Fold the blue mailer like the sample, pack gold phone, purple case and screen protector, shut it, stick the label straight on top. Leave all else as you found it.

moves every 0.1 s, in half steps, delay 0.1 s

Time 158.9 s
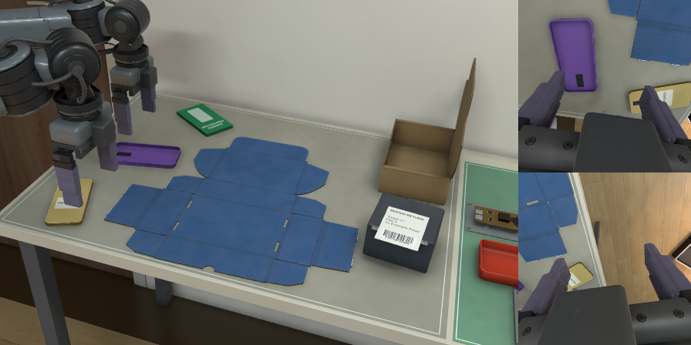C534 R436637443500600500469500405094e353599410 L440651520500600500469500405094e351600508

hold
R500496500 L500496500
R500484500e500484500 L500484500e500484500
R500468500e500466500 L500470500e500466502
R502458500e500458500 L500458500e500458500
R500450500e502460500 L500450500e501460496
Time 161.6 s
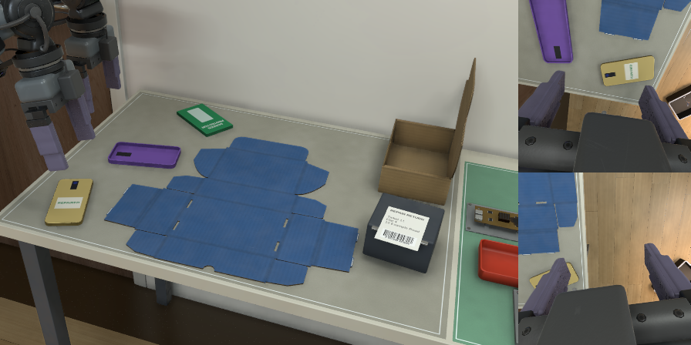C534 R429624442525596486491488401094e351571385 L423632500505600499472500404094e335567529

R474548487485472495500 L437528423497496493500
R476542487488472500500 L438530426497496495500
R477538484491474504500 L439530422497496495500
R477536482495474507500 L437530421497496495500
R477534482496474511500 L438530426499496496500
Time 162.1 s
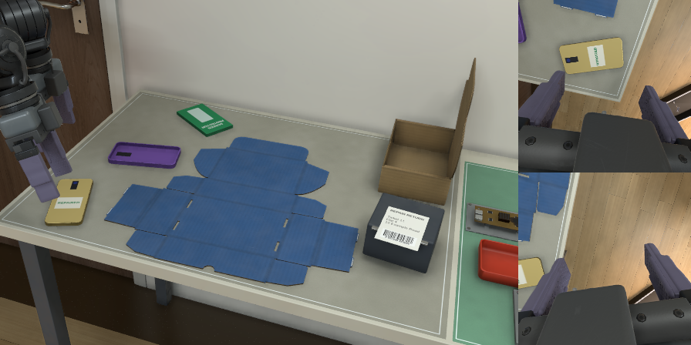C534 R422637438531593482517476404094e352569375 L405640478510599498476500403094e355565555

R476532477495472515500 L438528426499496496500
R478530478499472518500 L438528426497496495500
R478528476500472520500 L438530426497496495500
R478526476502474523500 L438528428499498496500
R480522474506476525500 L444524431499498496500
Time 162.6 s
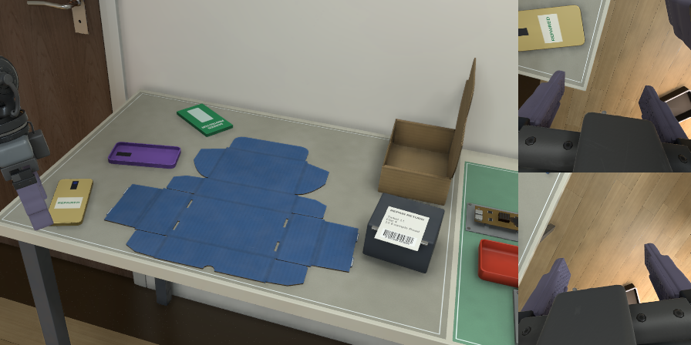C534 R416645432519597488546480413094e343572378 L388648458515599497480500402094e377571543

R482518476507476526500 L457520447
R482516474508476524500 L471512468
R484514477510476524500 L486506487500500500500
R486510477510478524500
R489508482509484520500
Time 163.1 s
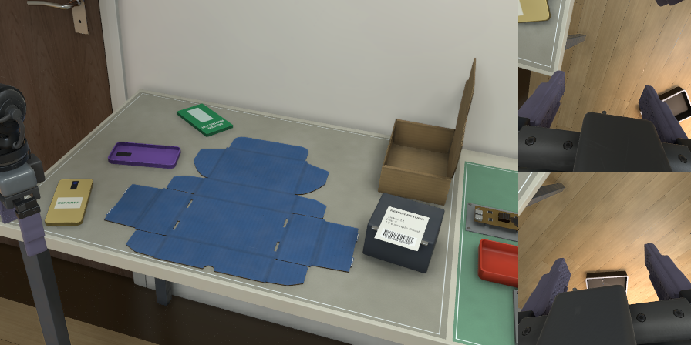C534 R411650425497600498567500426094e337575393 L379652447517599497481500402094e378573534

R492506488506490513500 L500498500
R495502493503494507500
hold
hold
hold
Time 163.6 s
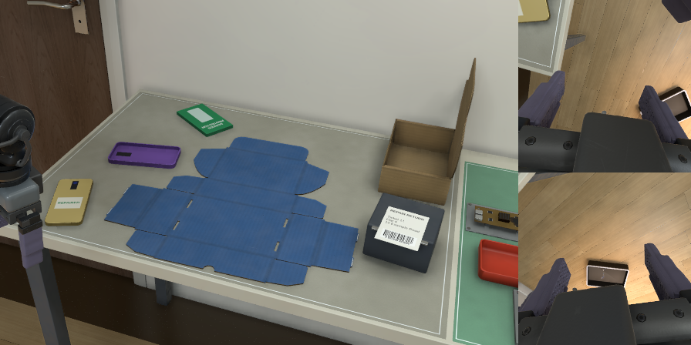C534 R409651423489599502572509431094e338575397 L379652448517599497481500402094e378573534

B501499502
B504498506
B508495513
B512492521
B516490528
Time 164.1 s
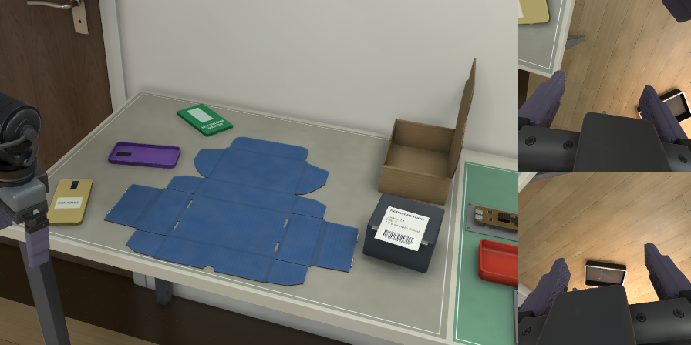C534 R413651422489599501575509434094e343575394 L382652446517599498485500401094e378573533

B520488534
B524486540
B528484546
B531482552
B534480558
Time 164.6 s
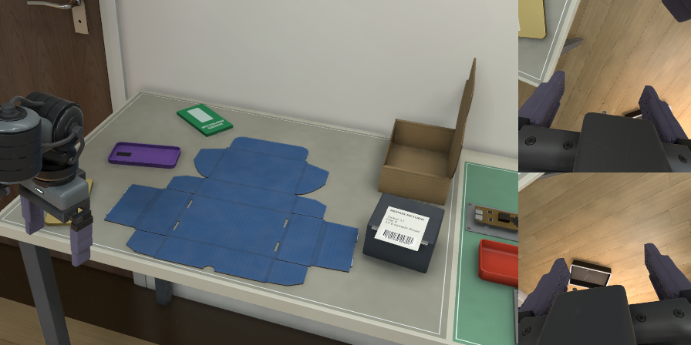C534 R430651423489599499584509447094e366575384 L395652442517599500501500400094e377573526

B537479562
B540478566
B542476570
B544475574
B546475576
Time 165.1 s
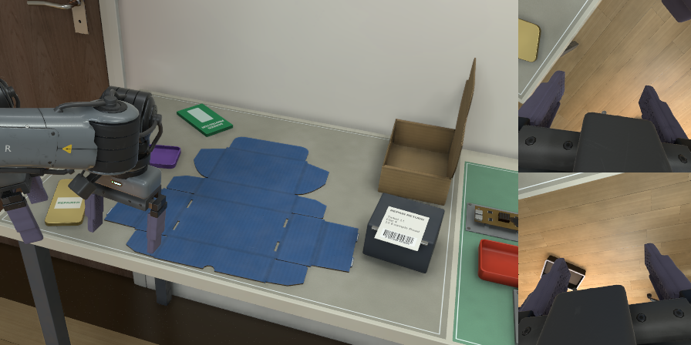C534 R453651429489599496594509468094e395575376 L415652439516599504525500403094e377573518

B547474578
B548474580
B548474581
B549473582
B549473581
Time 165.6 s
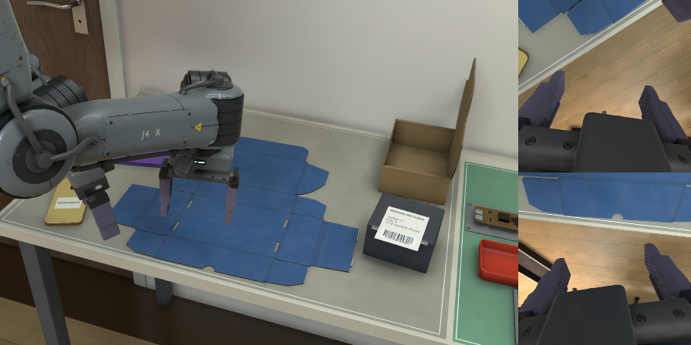C534 R482651447491599493600509502094e450575378 L443652443514599510556500417094e381573504

B548474580
B547474579
B546475577
B545475574
B543476570
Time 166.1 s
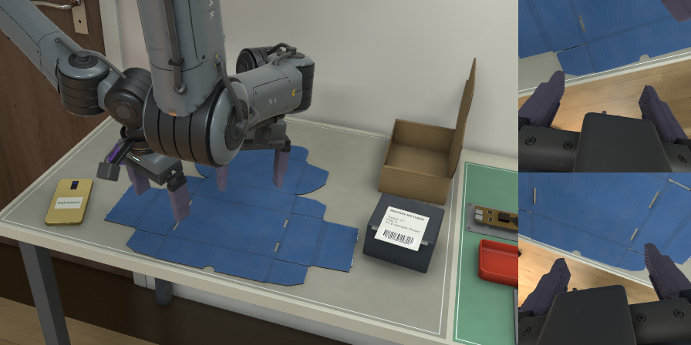C534 R502651470494599491594509532094e492575395 L466652455510599513578500438094e389573494

B540477567
B537479563
B534481558
B532482553
B528483547
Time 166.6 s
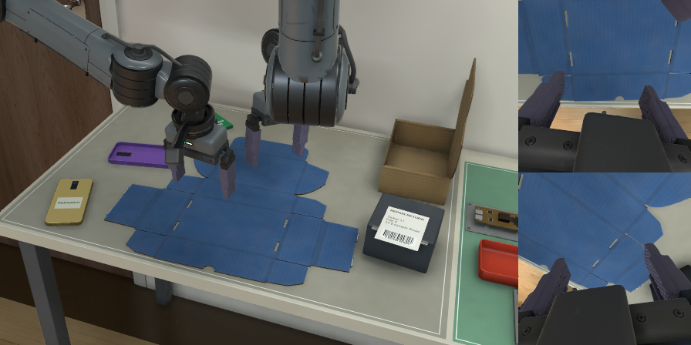C534 R512651492496599489584509554094e520575417 L481652469507599516591500458094e397573488

B524485541
B521488536
B517490529
B513492522
B509494515
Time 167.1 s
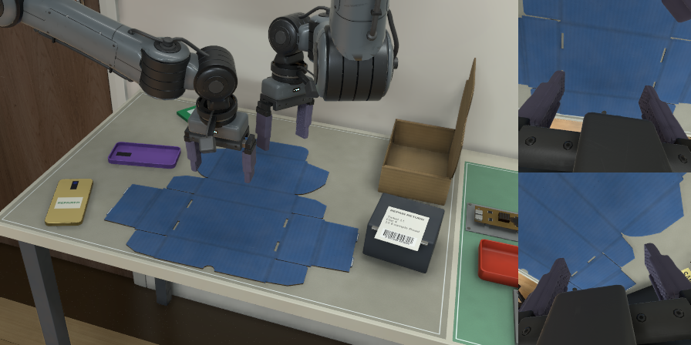C534 R516651505497599489576509564094e533575431 L488652478505599516596500470094e401573486

B505497508
hold
hold
hold
hold
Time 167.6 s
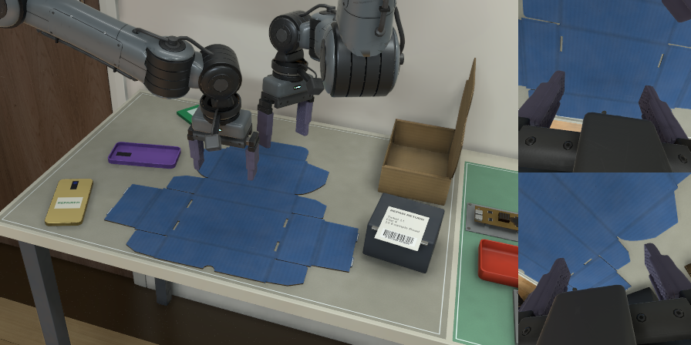C534 R516651506497599489575509565094e534575433 L488652479505599516596500472094e402573486

hold
hold
R498514502 L498514502
R495534503 L497534504
R495560505 L495560505
R492582509500498500500 L495580505500498500500
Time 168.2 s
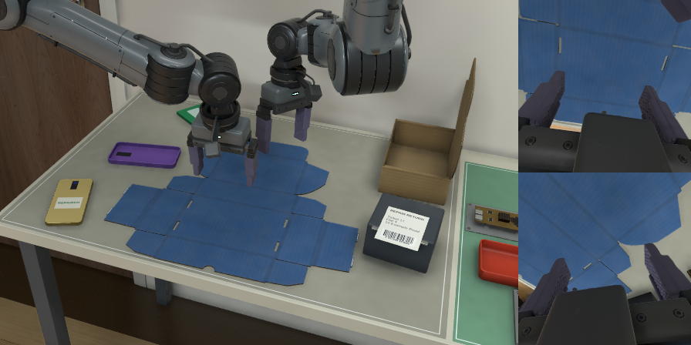C534 R515659507497599489575509565094e539574437 L487660480505599516596500472094e403573482

R492592509 L493590507
R492588509 L493588507500498498500
R493570507 L493570507
R495548505 L493548503
R498530502 L498532502
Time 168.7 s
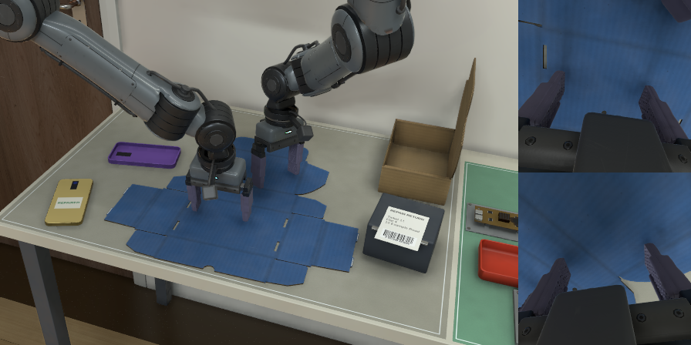C534 R513680509498599488575509566094e540571450 L486681481505598517596500473094e410575475

R498518498 L500520500
R499514492 L498516498
R500512490498498502500 L496516497500504500500
R501512484 L494516497502506500500e502502511
R504510478 L493516495502510500500
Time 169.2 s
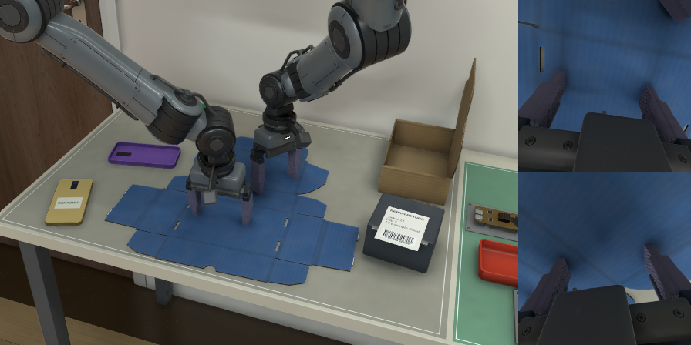C534 R513681510499600491575507566094e540571451 L486681481505599517596500474094e410575475

R505510470 L489516494502514498500
R506510465 L485516491504516499500
R507512463 L483516493509518498500
R508510459 L481516492511518496500
R506510454 L479514492513520496500
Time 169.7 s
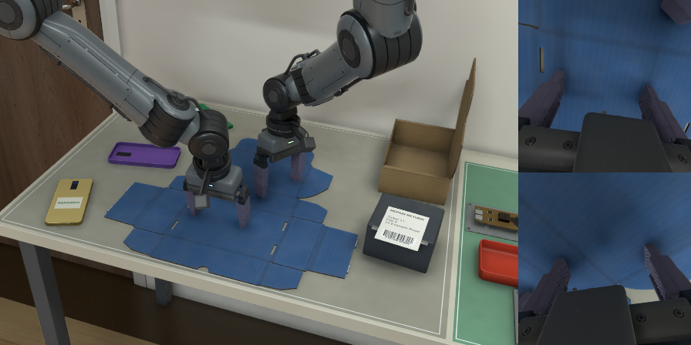C534 R515681505499600492574506566094e543572444 L485681480509597521593500463094e408575478

R506512454 L477514492516520493500
R506512454 L477514492518520491500
R507512452 L479514490520518489500
R507512450 L479516490523518488500
R505512452 L479516490523518488500
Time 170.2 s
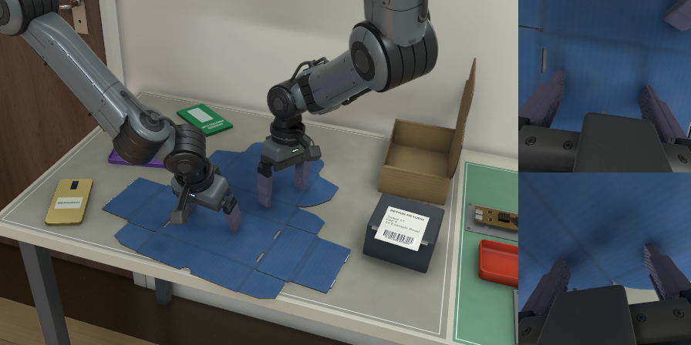C534 R517681497499600492574506567094e547573436 L481680478522590537586500449094e407574480

R504512456 L479516490521516487500
R502512458 L479516492521514487500
R501512462 L481516492516512489500
R500512465 L483516493514510492500
R501512470 L485518493509508494500
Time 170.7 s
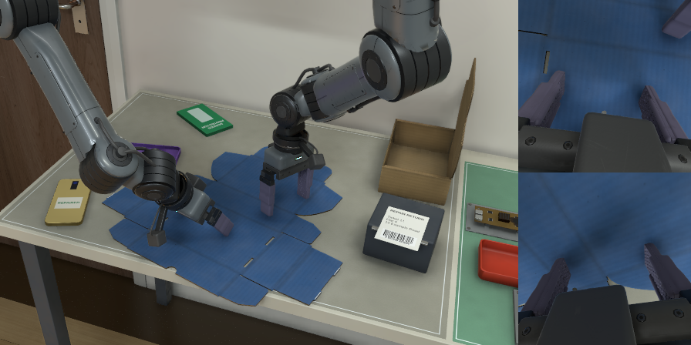C534 R518681491499600492574506567094e549573431 L479680476538578550580500440094e408575474

R501512474 L487518496e509502498
L489518496500504502500e507502505
hold
hold
hold
R499496484
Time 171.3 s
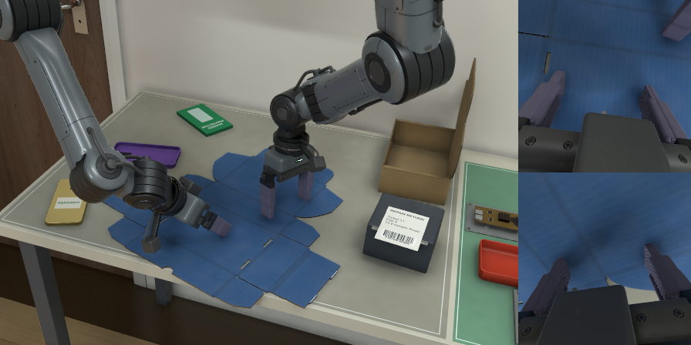C534 R518681489499600492574506567094e549573430 L479680476540575552579500439094e410575474

R503484484
R514486499495500503500
R532492516497498504500
R557498531499496504500
R576500538502494502500
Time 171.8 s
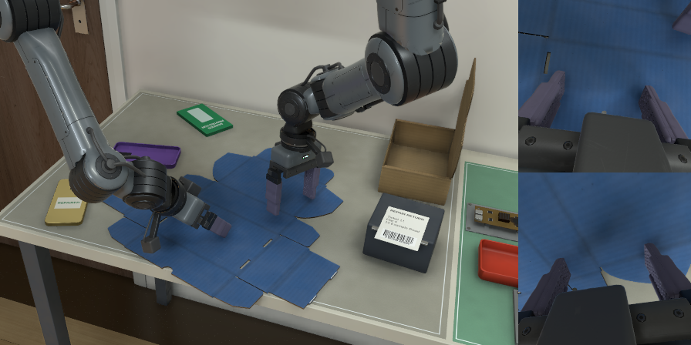C534 R524679491497599489573510567094e551573431 L479680476541575552579500438094e410575474

R571500535502494502500
R551504523502496502500
R525512511
R506518501
R496516497
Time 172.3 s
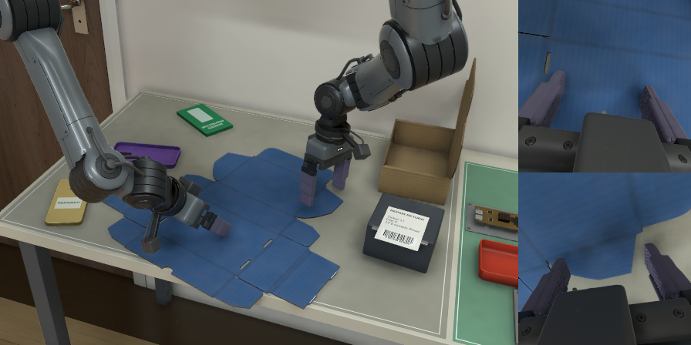C534 R538680498495599490571510570094e555571437 L479680476541575552579500438094e409575474

R498508498
hold
R498506498
hold
hold
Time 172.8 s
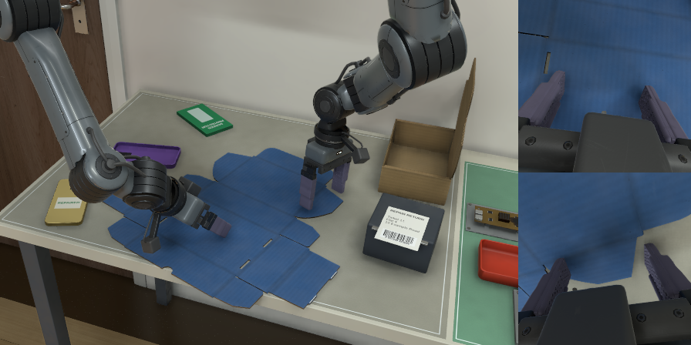C534 R537681498496600491571509570094e555571437 L479680476541575552579500438094e410575474

R495504495
R492502490
R488500486
R486500485
R488502490
R489502492
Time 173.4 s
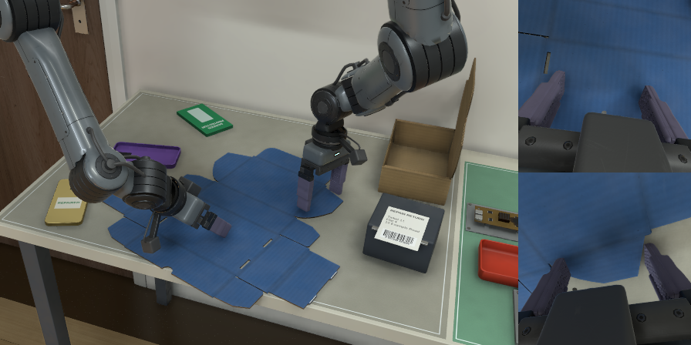C534 R536681496496600491571509570094e555571435 L479680476541575552579500438094e409575474

hold
R491500492499500504500
R493496495506500511500
R493490495513502521500
R491484494515506527500
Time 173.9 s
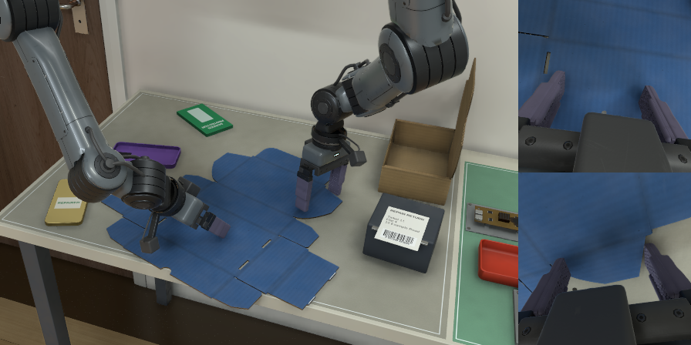C534 R535680495491599495571510569094e556571431 L478680475540576552579500438093e409575474

R491484496517512530500 L493518503498500502500
R486484501511520526500
R483486505504526521500 L495518503
R484486507501526516500
R491482506500522512500
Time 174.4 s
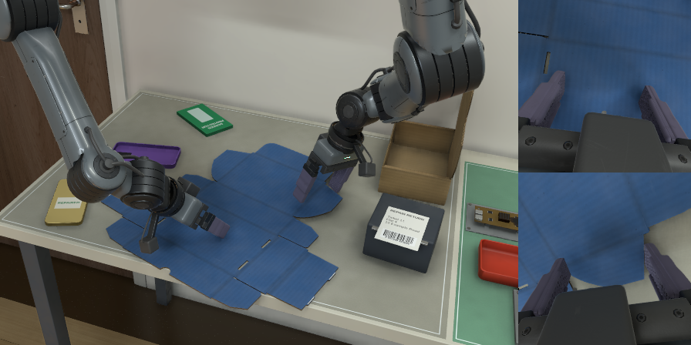C534 R532676496469595509579521557094e556571424 L478680475541576551579500438094e409575474

R494460499505514507500
R492438490509506504500
R493442484
R492454488
R488454486
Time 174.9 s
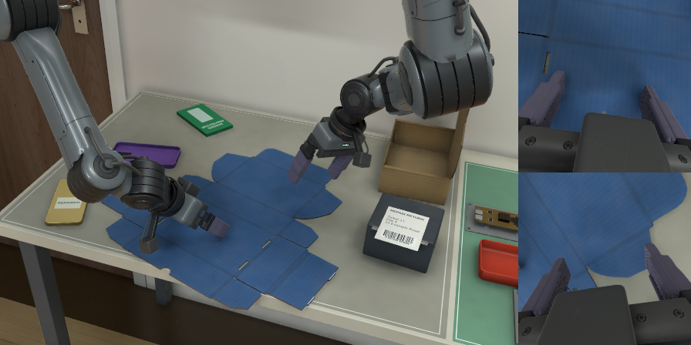C534 R530664495466593515583522551094e557570413 L478680475541575552579500438094e409575474

R486448477
R481446470502498500500
R476446465502494500500
R473448457502492498500
R472452454504490499500
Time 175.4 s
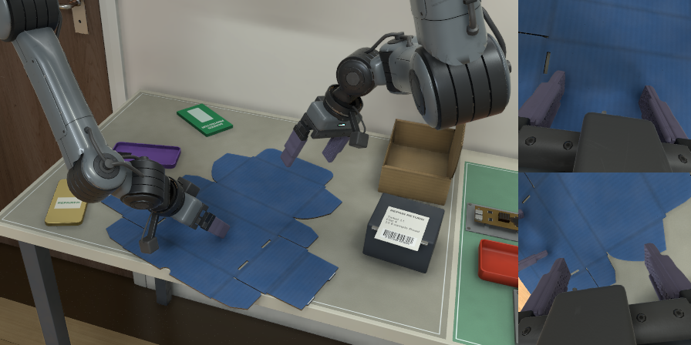C534 R525649487466593516582521553094e558567401 L478680475541575552579500438094e409575474

R467460447504488499500
R465464447504488499500
R464470443504490499500
R464476441502490498500
R462484438502490498500
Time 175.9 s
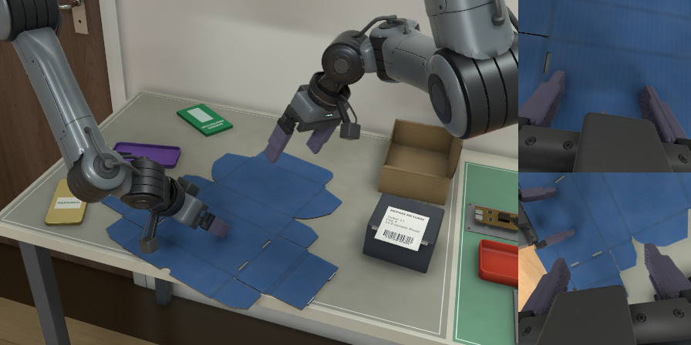C534 R516638472466593516576517562094e559561387 L478680475541575552579500438094e409575474

R461488438504490499500
R461494436504488499500e494464444
R461502436504488499500
R461508436504490499500
R461514436504490499500
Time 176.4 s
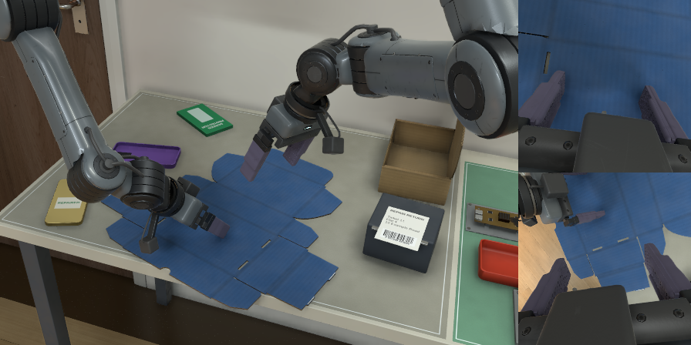C534 R505637455465593516569514571094e559551372 L478680475541575552579500438094e409575474

R462522438504490499500
R462526440504490499500
R467530445505490497500
R472532452505490497500
R481522468
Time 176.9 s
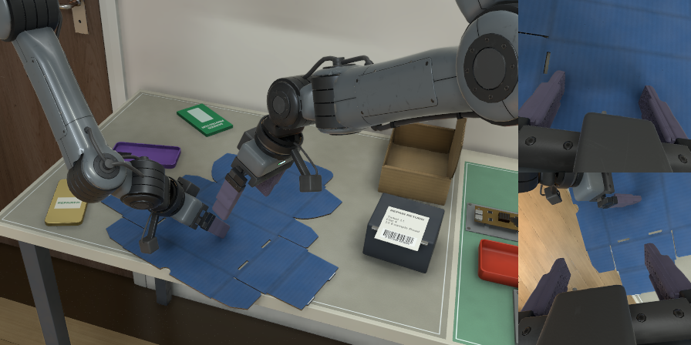C534 R495643438466593516562510578094e556545366 L478680475541575552579500438094e409575474

R492510486500498500500
hold
hold
hold
R510504512498500498500
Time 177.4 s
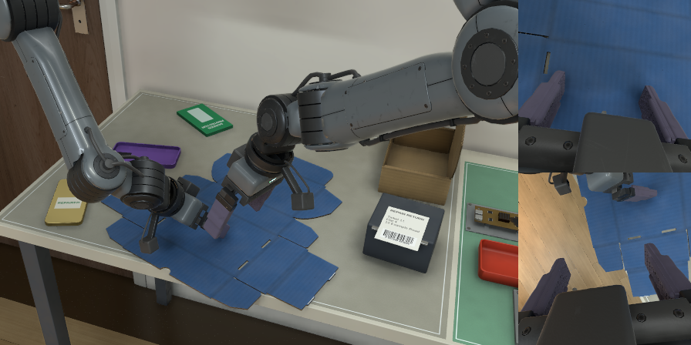C534 R493646435465592516560509579094e556545365 L478680475541575552579500438094e409575474

R521512528496502497500
R538522550495504495500
R549528564493502493500
R558530574492502490500
R559532576490504490500
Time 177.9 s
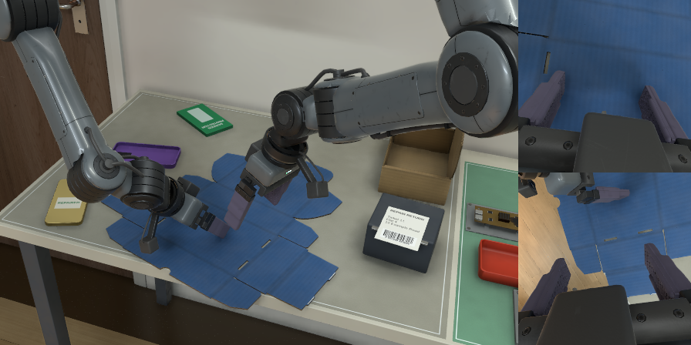C534 R504652450471595511563510577094e555554375 L478680475541575552579500438094e409575474

R559532578489504492500
R559532578489504492500e477550569
R559532578492504490500e478546573
R557534576492504490500e485540581
R559532576490504490500e490534586
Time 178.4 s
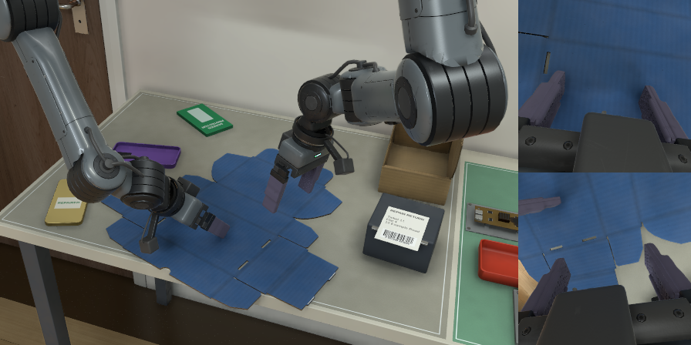C534 R518660470479598504566511574094e551565390 L478680475541575552579500438094e409575474

R559532578490504490500e494530590
R559532578492504490500
R555534575492502490500
R545542563490502490500
R530550548490502488500
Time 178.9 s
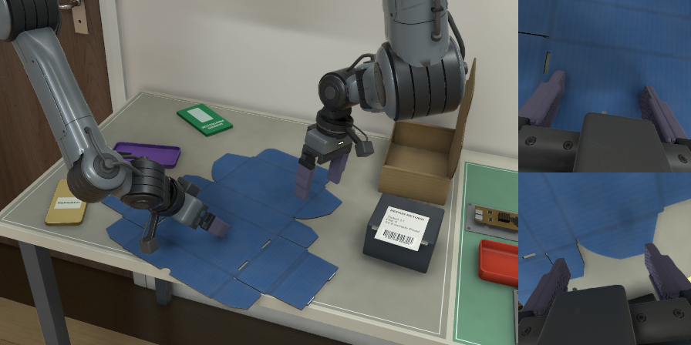C534 R535671492489599494570512570094e550573421 L478680475541576551579500438094e409575474

R511550526492502488500
R500542512496500491500
R498530502
R500518498
R500508498
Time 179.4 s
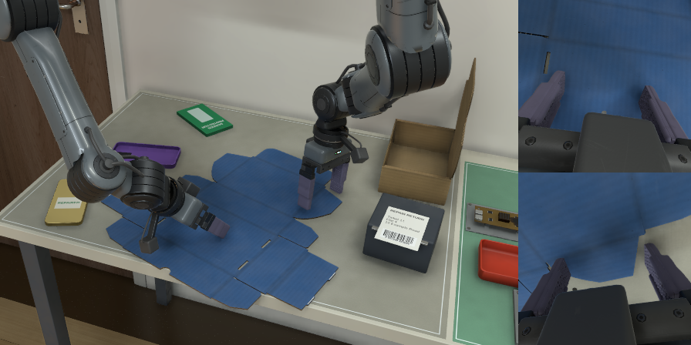C534 R536681496495599490571510570094e550573433 L478680475541576552579500438094e409575474

hold
hold
R497502495 L495520503
R493500493
R488500488 L495522503
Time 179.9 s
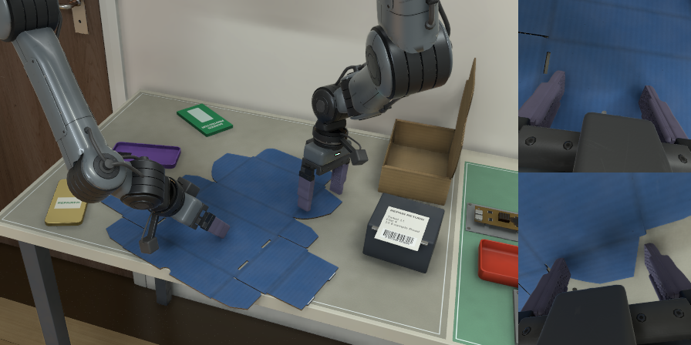C534 R536681496496600491571509570094e550573432 L478680475541575552579500438094e409575474

R486500485
R488500488
R486502485498500502500
hold
R486502485499498504500
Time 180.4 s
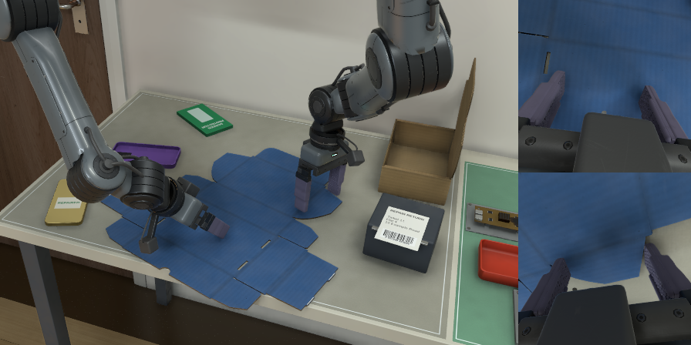C534 R535681495496600491572509569094e550573430 L478680475541576551578500438093e409575474

R486498487504500513500
R486492487510502522500
R486486487515504527500
R484486489515508531500
R481486494509518528500
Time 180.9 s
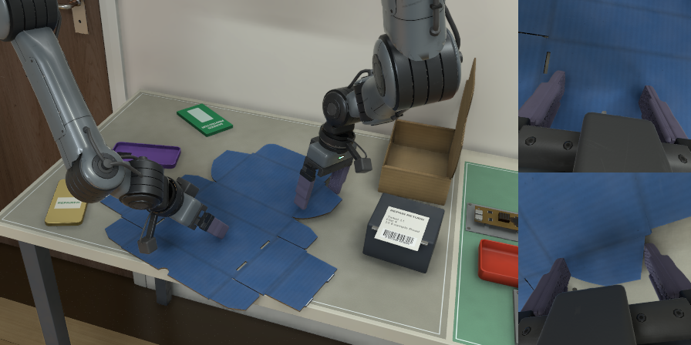C534 R534678495479598504574513566094e551573422 L477680475541576551578500438093e408575474

R478486500504526523500
R479488502501524518500
R481484503499520514500
R481460494504512511500
R478442488509504508500
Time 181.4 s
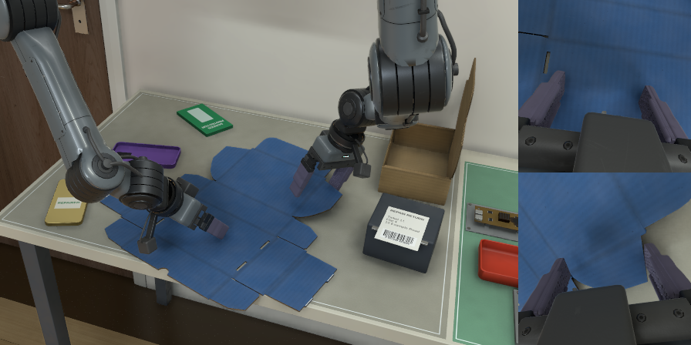C534 R532671496468594514584521550094e547573417 L477680475540576551578500438093e408575474

R480460486
R485488491
hold
hold
R485484491
R482466485
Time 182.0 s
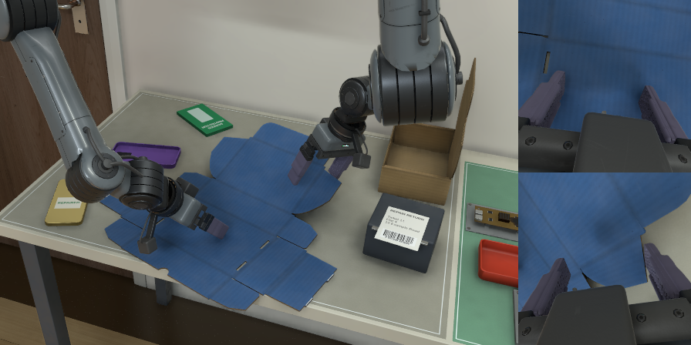C534 R531666495468593516584520550094e546573411 L477680475540576551578500438093e409575474

R477456480
R474450475
R472444466501496504500e480494464
R469444460501494504500
R467448455502492502500
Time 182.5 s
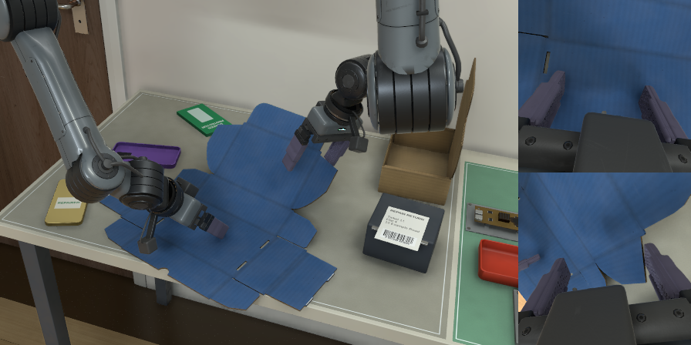C534 R526652489467593517583521551094e543571401 L477680475540576551579500438093e409575474

R466452451502488500500
R465458447502488500500
R461462444504488501500
R460468440504488501500
R461474438504488501500e487468437
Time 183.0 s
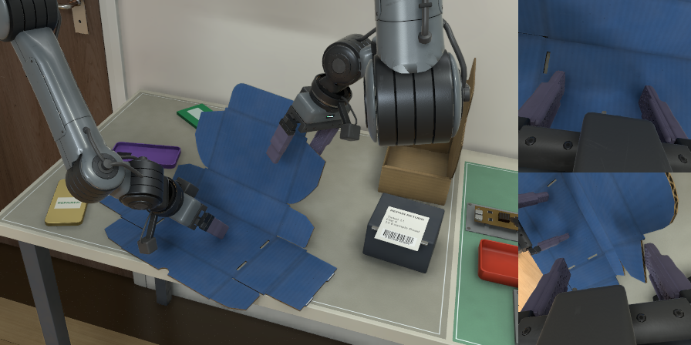C534 R517640475466593516578518560094e541565386 L477680475540576551579500438093e409575474

R461482436504488499500
R461488436502490498500
R461494436502490498500
R461500436504488499500
R461508434504488499500
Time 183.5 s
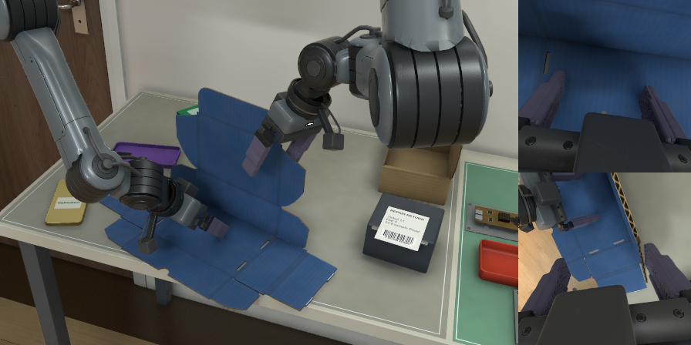C534 R506636457466593516571515569094e540553368 L477680475540576551579500438093e409575474

R461514436504490499500
R463522436504490499500
R464528439505490497500
R468532443503490496500e491476480
R471532450502490498500e490486488
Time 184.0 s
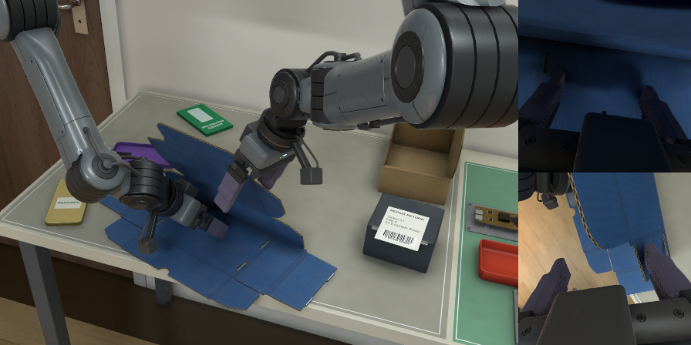C534 R495642440466593516564510576094e540543359 L477680475540576551579500438093e409575474

R481522470
R494510487
R501502496500500500500
hold
hold
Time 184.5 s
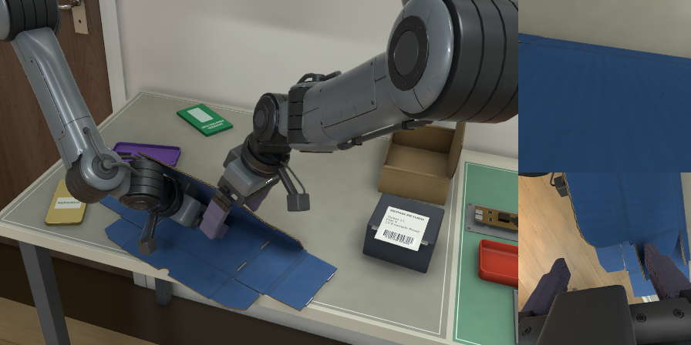C534 R491645435466592516561509579094e540542358 L477680475541575552579500438093e409575474

hold
R510494510
R522486524
R540476546
R556468563
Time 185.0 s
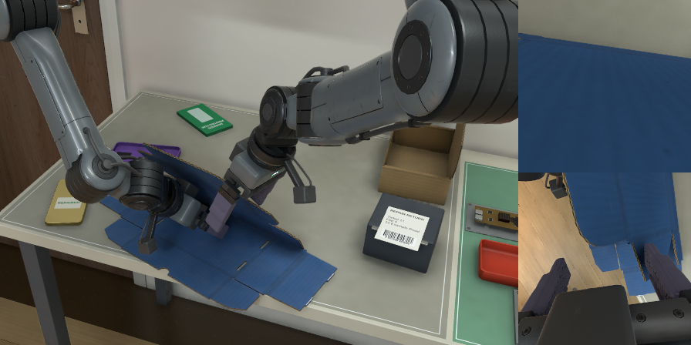C534 R496642440465592516561509579094e542544360 L477680475541576552579500438093e409575474

R569474569
R574486564
R568496549500498498500e521534540
R562504528499498494500
R572514505499496486500
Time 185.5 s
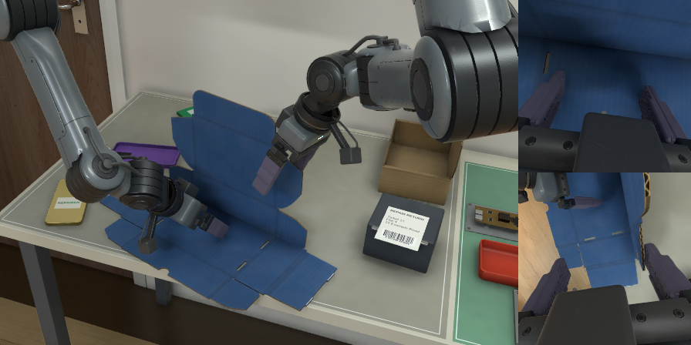C534 R514639455468593516561508579094e549552370 L477680475540576551579500438093e409575474

R589526490498492475500
R571540489498494479500
R540554495496498487500 L499522506497500504500
R520574502498500491500 L501522508491500506500
R509594504497500493500 L501524508486498512500
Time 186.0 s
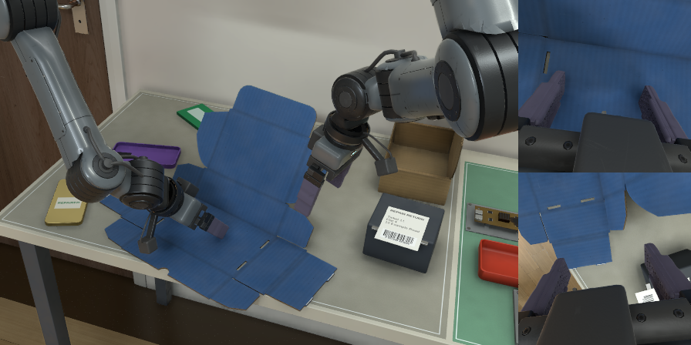C534 R530652454482597512558501581094e554553373 L477680475539578550579500438093e408575475

R505602507495500493500 L501524508479498516500
R498598510496500491500 L500524510474498520500
R481580517495500493500 L500524510472496521500
R468558521497500495494 L498524510472496521500
R472530509499500496500 L498524510472496519500
